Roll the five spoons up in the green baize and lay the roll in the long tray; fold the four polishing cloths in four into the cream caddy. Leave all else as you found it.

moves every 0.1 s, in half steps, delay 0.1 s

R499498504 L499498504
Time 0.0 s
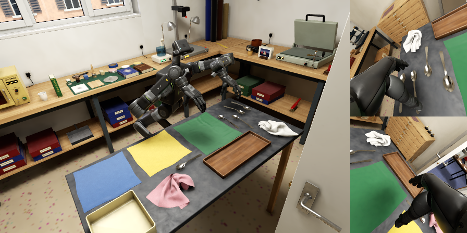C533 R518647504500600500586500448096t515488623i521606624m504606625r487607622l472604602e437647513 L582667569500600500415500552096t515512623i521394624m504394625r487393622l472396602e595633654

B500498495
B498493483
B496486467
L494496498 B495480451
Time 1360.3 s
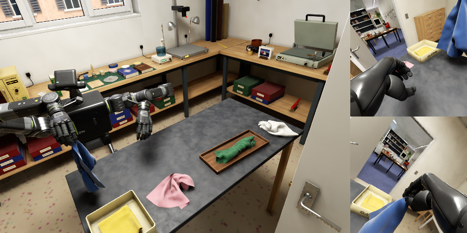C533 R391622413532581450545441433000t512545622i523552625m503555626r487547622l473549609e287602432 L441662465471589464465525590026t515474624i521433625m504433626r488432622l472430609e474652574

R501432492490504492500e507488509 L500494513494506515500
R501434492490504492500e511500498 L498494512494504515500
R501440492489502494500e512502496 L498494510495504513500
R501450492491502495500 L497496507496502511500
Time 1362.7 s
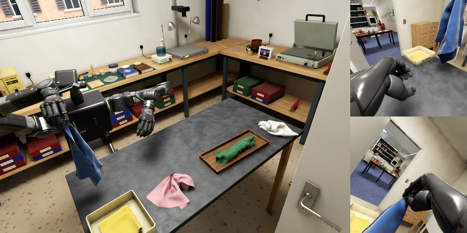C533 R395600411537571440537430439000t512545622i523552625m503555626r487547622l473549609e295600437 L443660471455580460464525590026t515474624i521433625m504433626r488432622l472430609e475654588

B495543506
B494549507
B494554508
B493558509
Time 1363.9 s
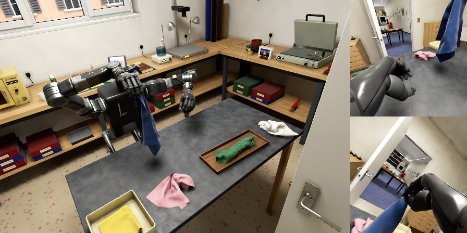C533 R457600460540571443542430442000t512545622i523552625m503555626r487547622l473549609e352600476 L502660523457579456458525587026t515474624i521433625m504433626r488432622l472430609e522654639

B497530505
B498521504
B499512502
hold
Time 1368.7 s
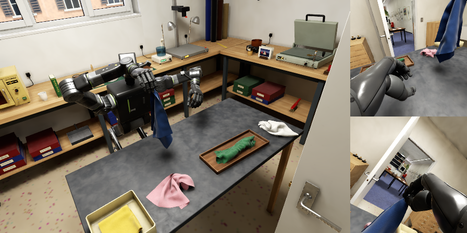C533 R469600470541571444543430443000t512545622i523552625m503555626r487547622l473549609e365600485 L513660534458579456457525587026t515474624i521433625m504433626r488432622l472430609e532654650

hold
hold
hold
hold
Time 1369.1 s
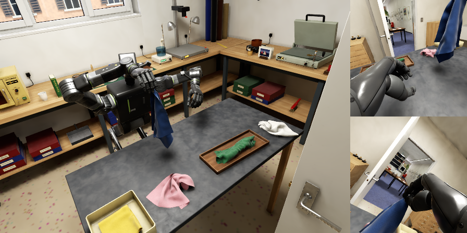C533 R469600470541571444543430443000t512545622i523552625m503555626r487547622l473549609e365600485 L513660534458579456457525587026t515474624i521433625m504433626r488432622l472430609e532654650

hold
hold
hold
hold
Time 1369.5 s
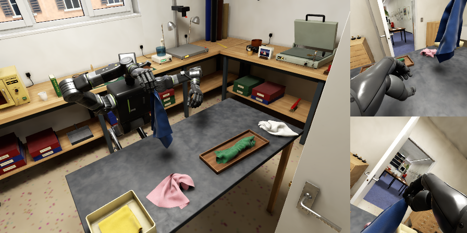C533 R469600470541571444543430443000t512545622i523552625m503555626r487547622l473549609e365600485 L513660534458579456457525587026t515474624i521433625m504433626r488432622l472430609e532654650

hold
hold
hold
hold
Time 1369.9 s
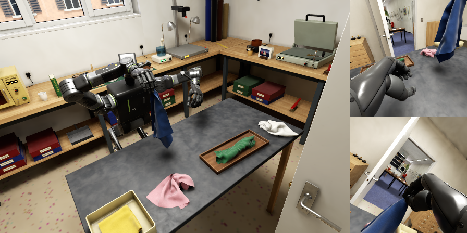C533 R469600470541571444543430443000t512545622i523552625m503555626r487547622l473549609e365600485 L513660534458579456457525587026t515474624i521433625m504433626r488432622l472430609e532654650

hold
hold
hold
hold
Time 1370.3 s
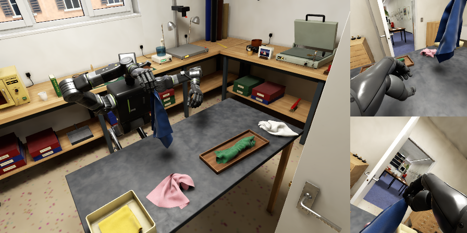C533 R469600470541571444543430443000t512545622i523552625m503555626r487547622l473549609e365600485 L513660534458579456457525587026t515474624i521433625m504433626r488432622l472430609e532654650

hold
hold
L495496492499500502500t500501500i500499500m500499500r500499500l500499500
L494492483498500506500t500505500i500495500m500495500r500495500l500495500
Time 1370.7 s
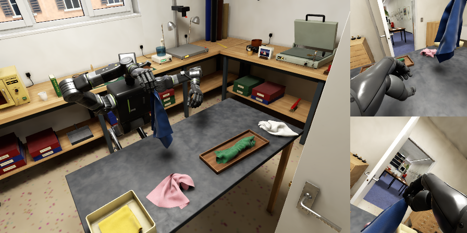C533 R469600470541571444543430443000t512545622i523552625m503555626r487547622l473549609e365600485 L513660534458579456457525586026t515474624i521433625m504433626r488432622l472430609e533654650

L492488465498498510500
L489484449499496515500
L487478433497494520500
L485476426495494524500
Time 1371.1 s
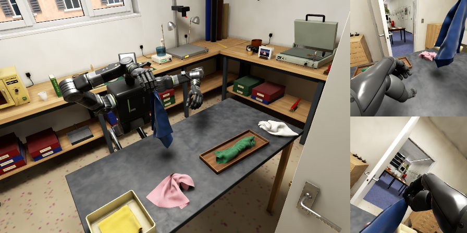C533 R469600470541571444543430443000t512545622i523552625m503555626r487547622l473549609e365600485 L511658526452575454454523586035t515478624i521428625m504428626r488427622l472426609e536653644

L485474422495492524500
L485476422493492523500
L484476423493492523500
L483478427493494523500
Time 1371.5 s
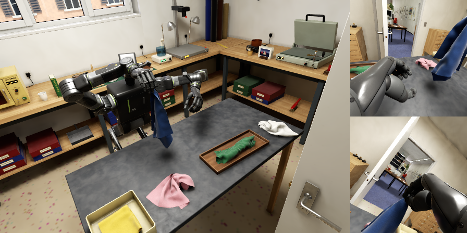C533 R470600470541571444543430443000t512545622i523552625m503555626r487547622l473549609e365600485 L508653511443565449446517583035t515478624i521428625m504428626r488427622l472425609e541652629

L482482429494494521500e509492435
L482486433496496518500
L482490440496498516500
L481492442497500514500
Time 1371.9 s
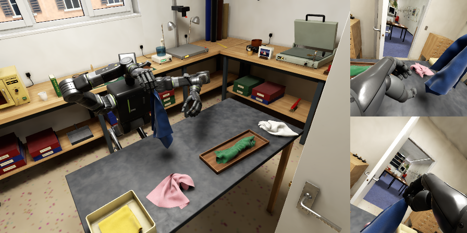C533 R469600470541571444543430443000t512545622i523552625m503555626r487547622l473549609e365600485 L505649495435554446442511581035t515478624i521428625m504428626r488427622l472425609e543651613

L483494444498500512500
L483494444498500512500
L483494444499500515500
L483496444499500515500
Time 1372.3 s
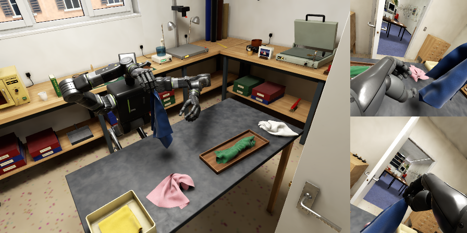C533 R469600470541571444543430443000t512545622i523552625m503555626r487547622l473549609e365600485 L502649485431548446441507581035t515478624i521428625m504428626r488427622l472425609e542652605

L483496444500500513500
L483496444498500512500
L483494449498500512500e489500449
L486494456498500510500e489496455
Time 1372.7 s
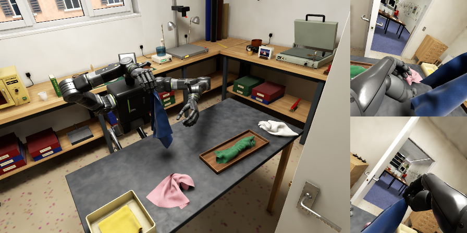C533 R469600470541571444543430443000t512545622i523552625m503555626r487547622l473549609e365600485 L498648474427541446441502581035t515478624i521428625m504428626r488427622l472425609e541653593

L490494470500498506500
L494496481499498504500
L497498492
hold
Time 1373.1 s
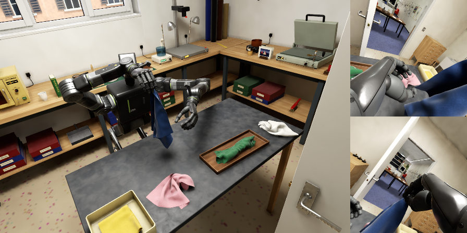C533 R469600470542571444543430443000t512545622i523552625m503555626r487547622l473549609e365600485 L497647468425538445441500581035t515478624i521428625m504428626r488427622l472425609e539652587

L497498501
hold
hold
L494498500498500499500
L490500498497500497500
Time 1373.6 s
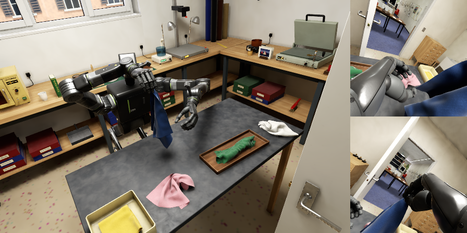C533 R469600470542571444543430443000t512545622i523552625m503555626r487547622l473549609e365600485 L496648468425537445441500581035t515478624i521428625m504428626r488427622l472425609e539653587

L483504494491500495500
L478506492488500491500
L473510488485500488500
L469508486483500487500
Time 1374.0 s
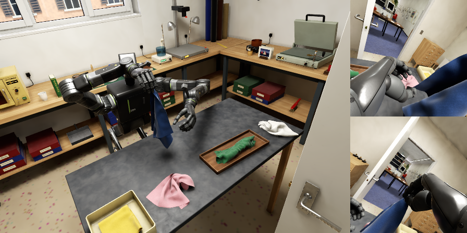C533 R469600470542571444543430443000t512545622i523552625m503555626r487547622l473549609e365600485 L493649466427537443441508580035t515478624i521428625m504428626r488427622l472425609e539654586

L469510486485500490500
L471506487488500493500
L473508488491500495500
L475508488493500495500
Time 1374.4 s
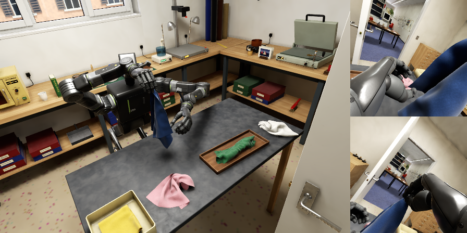C533 R469600470542571444543430443000t512545622i523552625m503555626r487547622l473549609e365600485 L487651462429536439442520579035t515478624i521428625m504428626r488427622l472425609e537659581

L476506489495500496500
L480504490495500496500
L483502494
L491502496
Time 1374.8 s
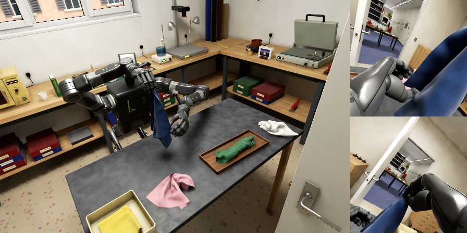C533 R469600470542571444543430443000t512545622i523552625m503555626r487547622l473549609e365600485 L484652460430536438443524579035t515478624i521428625m504428626r488427622l472425609e536662578

L496500500
L497498501
hold
hold
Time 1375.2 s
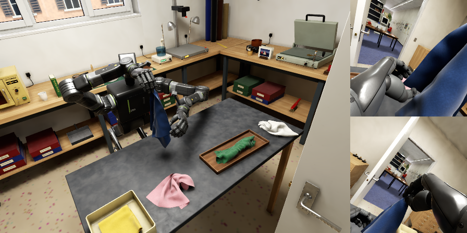C533 R469600470542571444543430443000t512545622i523552625m503555626r487547622l473549609e365600485 L483653460430536438443524579035t515478624i521428625m504428626r488427622l472425609e535663577

hold
hold
L500498504
Le501494503
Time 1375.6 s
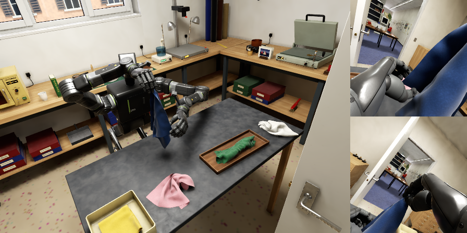C533 R469600470542571444543430443000t512545622i523552625m503555626r487547622l473549609e365600485 L483653460430536438443524579035t515478624i521428625m504428626r488427622l472425609e535663577

hold
hold
hold
hold
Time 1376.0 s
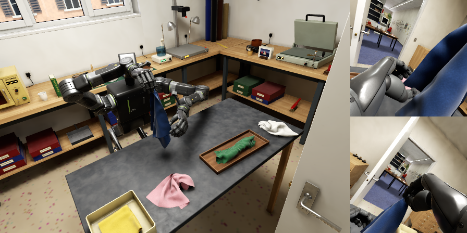C533 R469600470542571444543430443000t512545622i523552625m503555626r487547622l473549609e365600485 L483653460430536438443524579035t515478624i521428625m504428626r488427622l472425609e536662578

hold
hold
hold
hold
hold
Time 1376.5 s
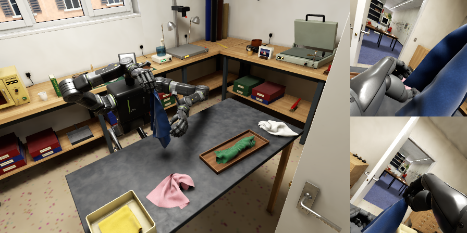C533 R469600470542571444543430443000t512545622i523552625m503555626r487547622l473549609e365600485 L483653460430536438443524579035t515478624i521428625m504428626r488427622l472425609e536662578

hold
hold
Lt500496500i500503500m500504500r500503500l501503500
Lt500495500i500505500m500506500r500505500l501505500
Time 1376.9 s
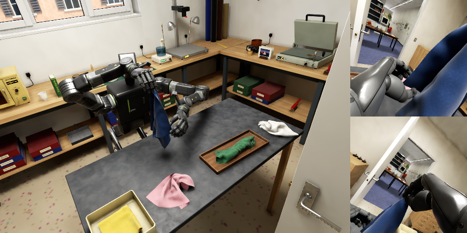C533 R469600470542571444543430443000t512545622i523552625m503555626r487547622l473549609e365600485 L483653460430536438443524579035t515478624i521428625m504428626r488427622l472425609e536662578

Lt500495500
Lt500496500i500505500m500506499r500505500l500505500
Lt500496500i500505500m500506500r500505500l500505500
Li500505500r500505500l500505500
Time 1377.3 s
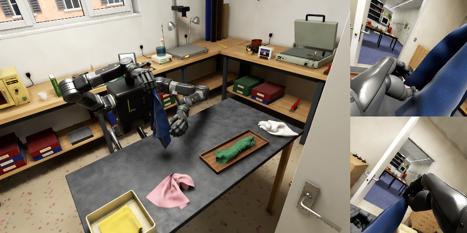C533 R469600470542571444543430443000t512545622i523552625m503555626r487547622l473549609e365600485 L483653460430536438443524579025t515473624i521433625m504434626r488432622l473430609e536662578

Lt500496500i500505500m500505500r500505500l500505500
Lt500496500i500505500m500506500r500505500l500505500
Lt500496500i500505500m500506500r500505500l500506500
Lt500496500i500505500m500505500r500505500l500506500
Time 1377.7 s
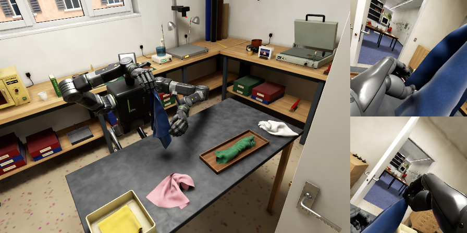C533 R469600470542571444543430443000t512545622i523552625m503555626r487547622l473549609e365600485 L483653460430536438443524579012t515468624i521440625m504442626r488439622l473438609e536662578

Lt500496500i500505500m500506500r500505500l500506500
Lt500496500i500505500m500505500r500505500l500506500
Lt500496500i500506500r500505500
Lt500496500i500506499m500506499r500505500l500506500
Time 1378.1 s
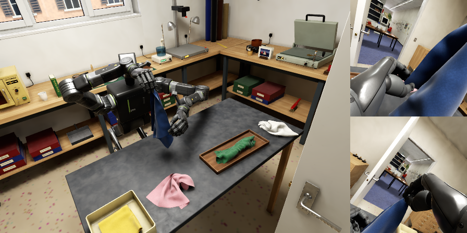C533 R469600470542571444543430443000t512545622i523552625m503555626r487547622l473549609e365600485 L483653460430536438443524579001t515464624i521446626m504449626r488445622l472445610e536662578

Lt500495500i500506499r500505500l500505500
Lt500495500i500505499r500505500
Lt500493500r500504500
Lt501489497i499506498m500504499
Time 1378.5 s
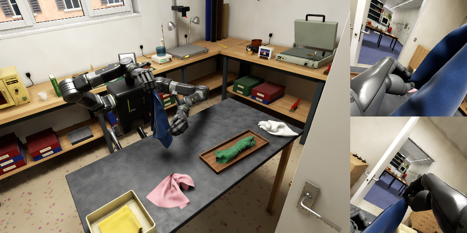C533 R469600470542571444543430443000t512545622i523552625m503555626r487547622l473549609e365600485 L483653460430536438443524579000t515462625i522449626m504451626r487451622l472451610e536662578

Lt502476490i498514494m501508496
Lt504464481i497521490m501511493
Lt504462480i496522490m501511494
Lm500511494
